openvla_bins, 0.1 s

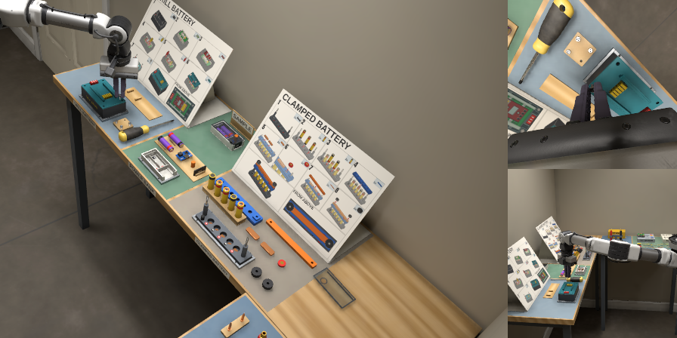R -425 -242 1621, -17 71 69, -98 -5 -19, 8. Base. Camera 1111, 17 -70 -69

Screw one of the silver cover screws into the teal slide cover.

120 119 134 134 103 103 0 128 128 128
